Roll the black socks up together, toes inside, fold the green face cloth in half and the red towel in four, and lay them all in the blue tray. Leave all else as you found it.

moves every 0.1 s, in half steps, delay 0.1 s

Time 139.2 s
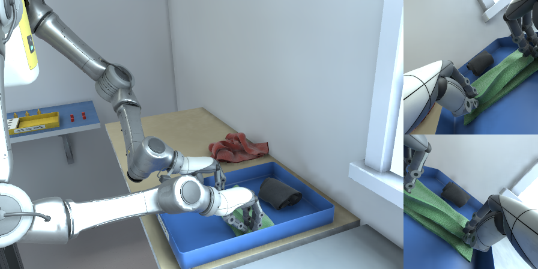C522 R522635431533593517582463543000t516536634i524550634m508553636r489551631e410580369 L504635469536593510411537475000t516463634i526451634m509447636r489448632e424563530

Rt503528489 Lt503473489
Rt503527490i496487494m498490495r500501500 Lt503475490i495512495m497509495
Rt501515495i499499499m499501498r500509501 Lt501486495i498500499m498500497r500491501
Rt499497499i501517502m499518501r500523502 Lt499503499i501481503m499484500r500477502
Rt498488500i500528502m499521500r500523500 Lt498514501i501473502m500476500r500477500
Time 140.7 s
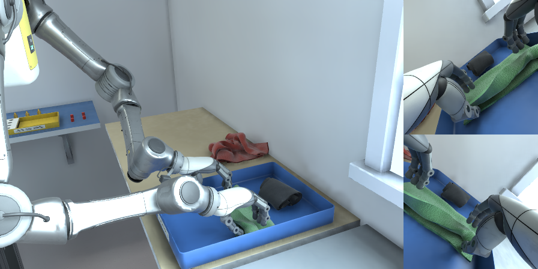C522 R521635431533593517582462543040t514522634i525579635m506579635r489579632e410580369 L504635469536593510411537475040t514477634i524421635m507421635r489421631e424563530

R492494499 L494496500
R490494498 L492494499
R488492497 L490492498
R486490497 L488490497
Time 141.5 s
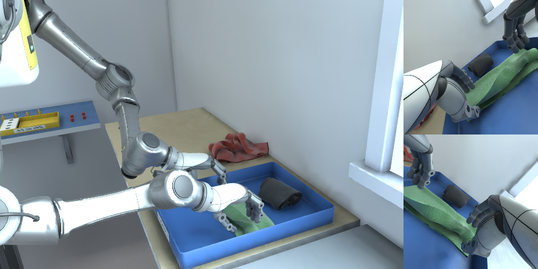C522 R517630429531594517583465544040t514522634i525579635m506579635r489579632e408578365 L500630468534594509409535476039t514477634i524421635m507421635r489421631e423563532

R491446507491496518500 L488448519494504519500
R495446513490496520500 L491446527495502522500e520470547
R498452516491498518500 L493452527497502518500e519470543
R499462513493498512500 L495464522497500514500
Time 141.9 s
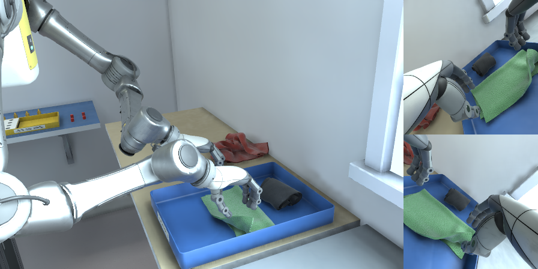C522 R515620431519598510585479548040t514522634i525579635m506579635r489579632e418569355 L497620472521598505405521477039t514477634i524421635m507421635r489421631e426559542

R499476508495498507500 L496478516499500508500
R498488504498500504500 L497488507
hold
hold
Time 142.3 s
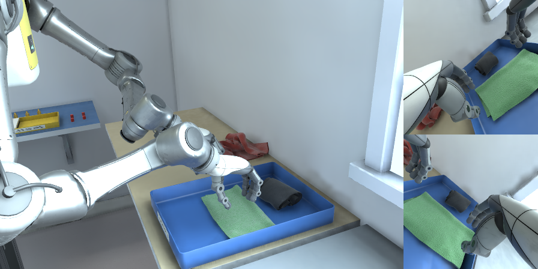C522 R515616432514599508586484549040t514522634i525579635m506579635r489579632e425565352 L497616475515599504404516477039t514477634i524421635m507421635r489421631e428556547

L497498501
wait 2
R497496507 L500498511499500502500
R497494518499502502500 L505498524
R498494536498504504500 L513498547498500504500
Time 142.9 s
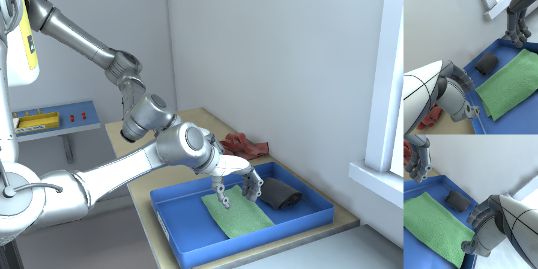C522 R515616432514599508586484549040t514522634i525579635m506579635r489579632e425565353 L497616475515599504404515477039t514477634i524421635m507421635r489421631e428555548

R498492553496504505500 L520498567498500504500e498482547
R499492566496506505500 L525498586498500506500e497474559
R497490575498508506500 L528496596498500506500e496470563
R497490576498508506500 L531496599498500506500e494470562
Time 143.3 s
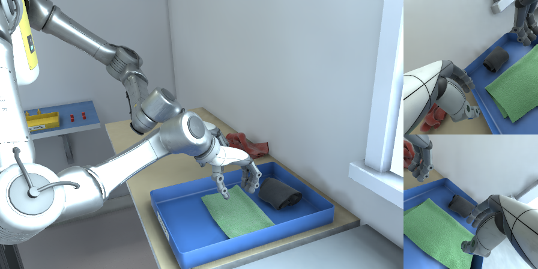C522 R515615442511599506588488546040t514522634i525579635m506579635r489579632e430570361 L501616488512599503403512477039t514477634i524421635m507421635r489421631e427552557

R497490575497506507500 L531498599497500507500e492470557
R497490575495506507500 L529498598499500508500e491470553
R499488575496506505500 L531496599500500506500e493468549
R497490570498506506500 L529502598498498506500e491472542
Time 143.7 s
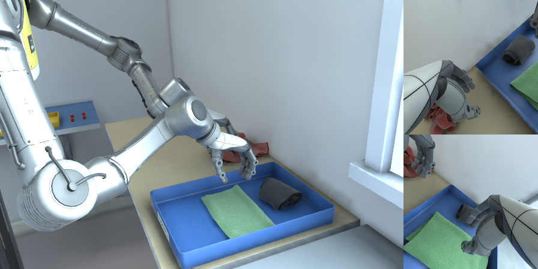C522 R515614459506600503591494541040t514522634i525579635m506579635r489579632e437576376 L508616510506600502403506477039t514477634i524421635m507421635r489421631e425545570

R497490561498506506500 L528510596498498506500
R497492544 L524520583
R498494527499502502500 L521530571499500502500
R497498512 L515530554
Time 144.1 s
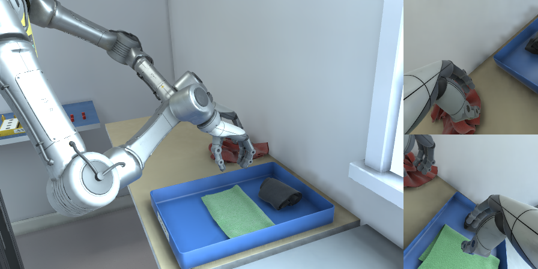C522 R515612472502600501593498537040t514522634i525579635m506579635r489579632e442578389 L514619530502600500403502476039t514477634i524421635m507421635r489421631e422541578

L508524533
R498498499 L502514516
hold
hold
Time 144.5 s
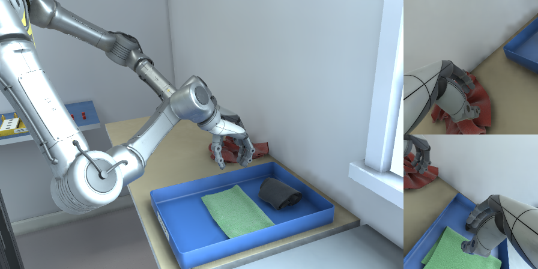C522 R514612473501600501593498537040t514522634i525579635m506579635r489579632e442579390 L517625538501600500403501476039t514477634i524421635m507421635r489421631e421542578

hold
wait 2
R499498497 L499498497
hold
hold
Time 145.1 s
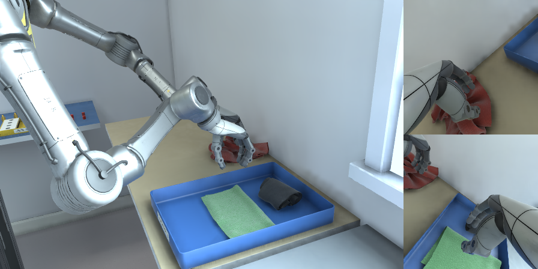C522 R515612473502600501593498537040t514522634i525579635m506579635r489579632e442578390 L517625538502600500403502476039t514477634i524421635m507421635r489421631e421542578

hold
L497506501
L497516501
L496530500e502514484
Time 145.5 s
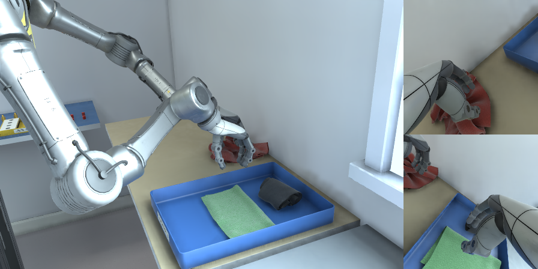C522 R515612473502600501593498537040t514522634i525579635m506579635r489579632e442578390 L517626538501600500403501476039t514477634i524421635m507421635r489421631e421543578

L497540501e503520477
L498546499e501526472
L496544500e498526473
L496534500e498522478
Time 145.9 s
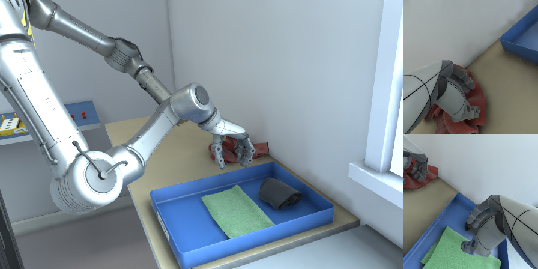C522 R515612473502600501593498537040t514522634i525579635m506579635r489579632e442579390 L517635538501600500403501476039t514477634i524421635m507421635r489421631e421547574

L496524498e499516480
L497516501
L497512501
hold
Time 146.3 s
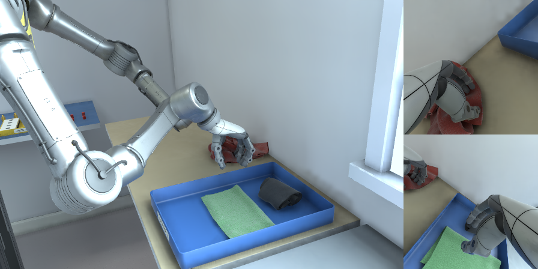C522 R514612473502600501593498537040t514522634i525579635m506579635r489579632e442578390 L517639538501600500403501476039t514477634i524421635m507421635r489421631e421550571

Lt500501500
Lt500500501r500501500
Lt500495500i500502500m500501500r500504500
Lt501489498i500505499m500502499r500505500
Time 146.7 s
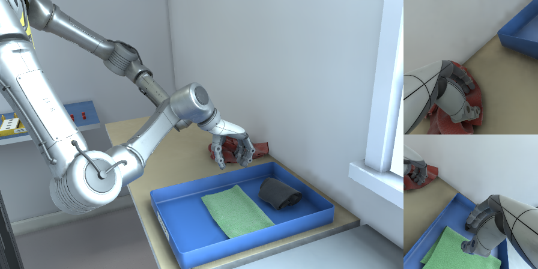C522 R514612473502600501593498537040t514522634i525579635m506579635r489579632e442578390 L517639538501600500403501476040t514477634i524421635m507421635r489421631e421550570

Lt502480495i500510498m500505499
L496508500t502473492i499514497m500508498
L494500498t501478494m500507499r500502500
L490486494t500486496i499510498m500506499r500504500
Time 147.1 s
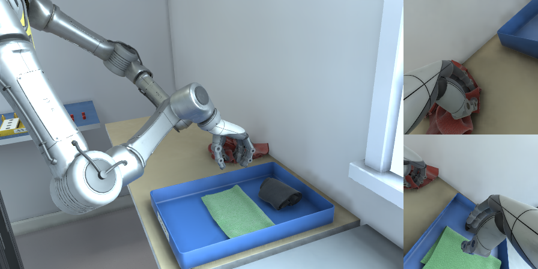C522 R515612473502600501593498537040t514522634i525579635m506579635r489579632e442579390 L517640538501600500403501476012t518458629i524430633m507428633r489426631e421550570

L479470487t500489496i499511497m500506499r500504500
L471460482t500489496i499512497m500506499r500505500
L457462478t500489496i499512497m500506499r500504500
L444468477t500489496m499506499r500503500e483492530
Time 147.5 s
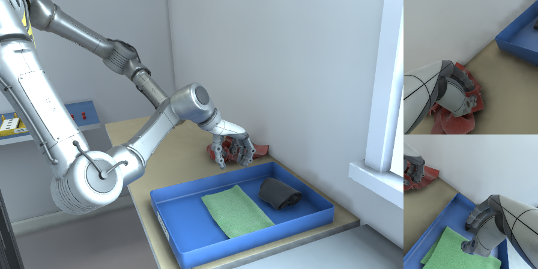C522 R515612473501600501593498537040t514522634i525579635m506579635r489579632e442579390 L512633535502600500403502476005t518454629i524433634m507432633r489431631e419549575

L436476478t500488496i499511497m499506499r500503500e479496530
L430484480t500487495i499512496m500506498r500503500e473502528
L424490484t500486495m500507498r500503500e468506526
L423492488t500486494i499513496r500503500e465506527
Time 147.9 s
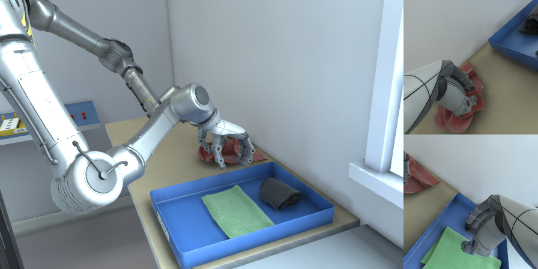C522 R515612473501600501593498537040t514522634i525579635m506579635r489579632e442579390 L498629530502600500403502476004t518454630i524434634m506433634r489435631e413548582

L424496495t500486494m500507498e463506526
L424500501t501485494m500508498e459508526
L421500502t501484493i498513495m500508497r500502500e457508526
L423502503t501484493i498514495m499508497e455508525
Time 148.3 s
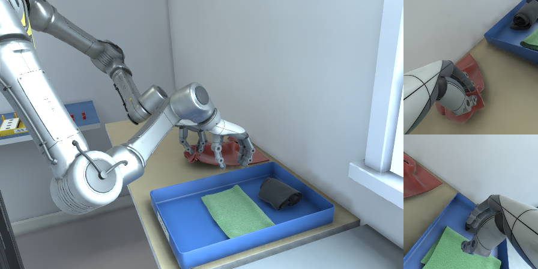C522 R515612473501600501593498537040t514522634i525579635m506579635r489579632e442579390 L482628529502600500403502476003t518454631i525435635m507434635r489437631e404550588

L424508506t501483493m499509497r500502500e454508522
L426512506t501483493e455508520
L426518506t501483493r500502500e454510518
L427524509t501482493i498515495e451512514
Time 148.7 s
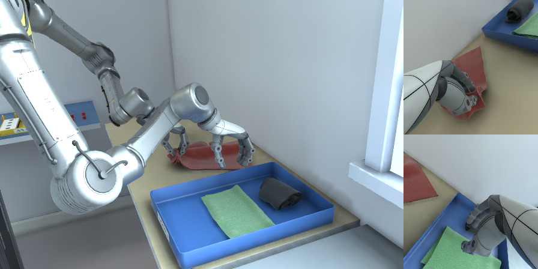C522 R515612473501600501593498537040t514522634i525579635m506579635r489579632e442579390 L466630530502600500403502476003t518454631i524435635m506434635r489438632e393552593

L433526509t501482492m500509496e454510511
L442522509t501482492r500502499
L456516506t501481492i498516494m500510496r500503499
L471512503t501481492
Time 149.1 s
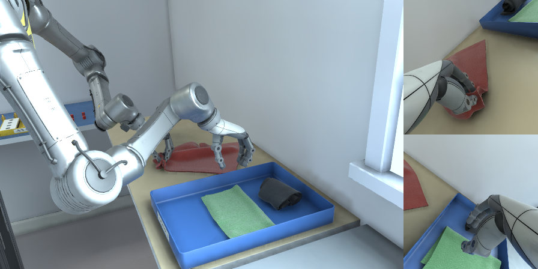C522 R514612473502600501593498537040t514522634i525579635m506579635r489579632e442579390 L453635532502600500403502476002t518454631i524435635m506434636r489439632e383554596

L485506500t501481492
Lt501481491m500510496
Lt502481491
Lt502481491
Lt502481492
Lt501485494i499513495m500507497r500499500
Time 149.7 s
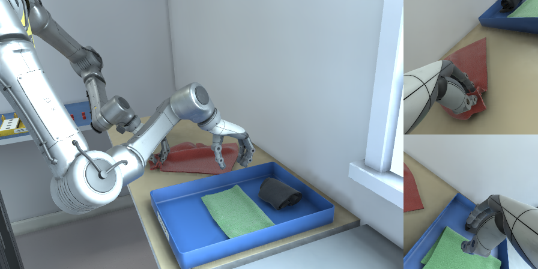C522 R515612473502600501593498537040t514522634i525579635m506579635r489579632e442579390 L450636533502600500403502476002t518454632i524435635m506435636r489440632e380555596

Lt498501499i500501498m500498498r500492500
Lt496518502i500490500m500489499r500487500
Lt496523502i500487500m500488499r500490499
Lt496523502i500487501m500490501r500489500
Lt498510500i500494500
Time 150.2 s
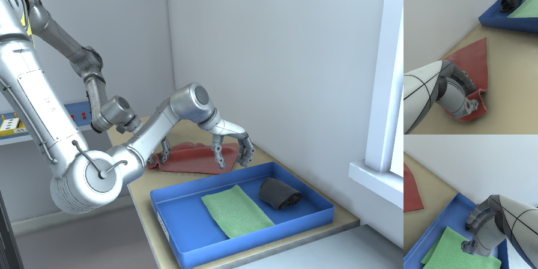C522 R515612473502600501593498537040t514522634i525579635m506579635r489579632e442579390 L450636533502600500403502476026t516468633i524427635m506425635r489428631e380555596

Lt500502500r500495500
hold
L498496499
hold
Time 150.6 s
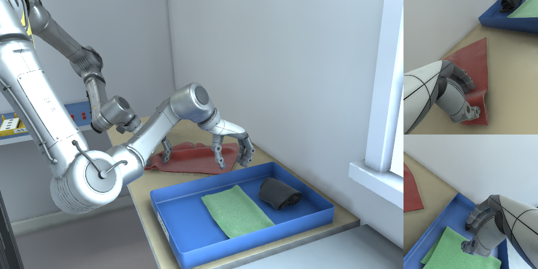C522 R515612473502600501593498537040t514522634i525579635m506579635r489579632e442579390 L450636532502600500403502476040t514478634i525421635m506421636r489421631e380555596

L500494500
L500490500
R497498501500502500500 L501478503
R498500504 L503464508500502500500e511476515
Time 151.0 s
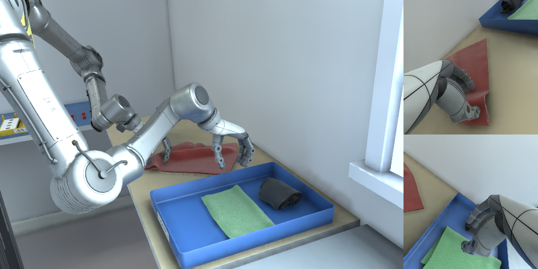C522 R515612473502600501593498537040t514522634i525579635m506579635r489579632e442579390 L451635533502600500403502476040t514477634i525421635m506421636r489421631e380555597

R497500512500504500500 L516454519500504500500e516462524
R495502524500508500500 L535448531500508500500e521450528
R493502538500512500500 L553456545500512500500e525442530
R493504549498514499500 L570470557500516500500e530440527
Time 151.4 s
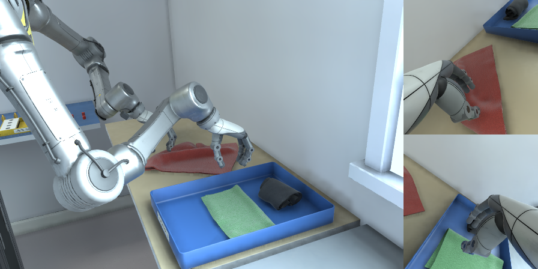C522 R514612477501600501595499533040t514522634i525579635m506579635r489579632e442580394 L456625538502600500402502481040t514477634i525421635m506421636r489421631e382547601

R493506553498516499500 L579480565500516500500e532442522
R491506555500518500500 L583482566500516500500e534446516
R489510558501518498500 L583486560500516500500e538454507
R490514561501518498500 L586490555501516498500e544464499
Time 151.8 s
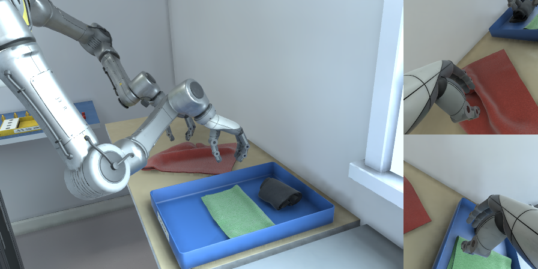C522 R513614489501600500598499520040t514522634i525579635m506579635r489579632e442582407 L473621552501600500400501493040t514477634i524421635m506421636r489421631e389535606

R489518565500516500500e512494565 L591498548501514498500e552474489
R489522569500516500500e531484556 L595506543501512498500e561484478
R491524570500518500500e538476555 L599512538501512498500e568488467
R492526566500518500500e523480566 L597514538500512500500
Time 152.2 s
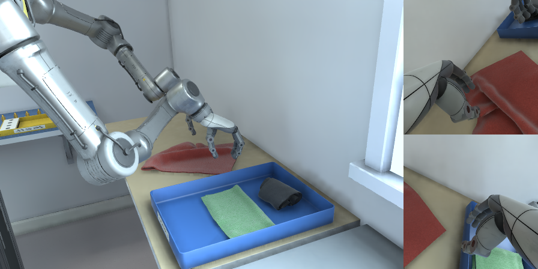C522 R510619504502600500600498508040t514522634i525579635m506579635r489579632e444581421 L494622563501600500400501503040t514477634i524421635m506421636r489421631e400528604

R491524563501516498500e505486573 L591512535500510500500
R489520558501514498500e496488572 L582508532501508498500
R489516547502512501500e497488561 L566506523502506496500
R493510532502508501500 L544502514501504498500
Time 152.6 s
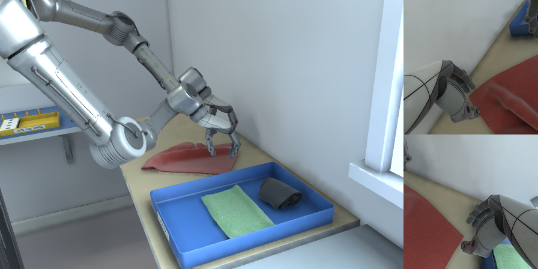C522 R509624517502600499600498495040t514522634i525579635m506579635r489579632e446578436 L513625571501600499401501511040t514477634i524421635m506421636r489421631e416525595

R496504516 L523502507501502498500
hold
R498498499
L497498497
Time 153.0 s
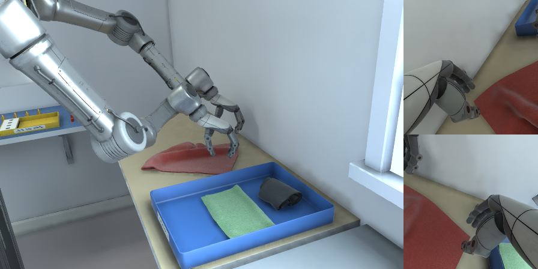C522 R508626521501600500600499493040t514522634i525579635m506579635r489579632e445577441 L518626573502600499401502513040t514477634i524421635m506421636r489421631e421524590

R499498497
hold
hold
R500498494 L496498494
hold
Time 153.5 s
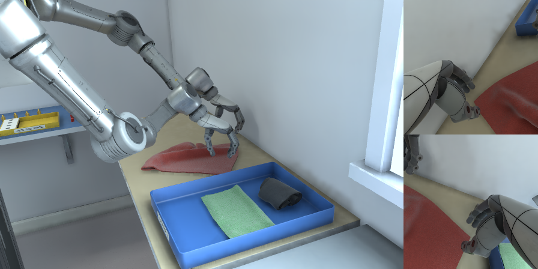C522 R508626521501600500600499493040t514522634i525579635m506579635r489579632e445577441 L518626573502600499401502513040t514477634i524421635m506421636r489421631e421525590

hold
R499500497 L496500498
R499506497 L497506497
R499514497 L497514497
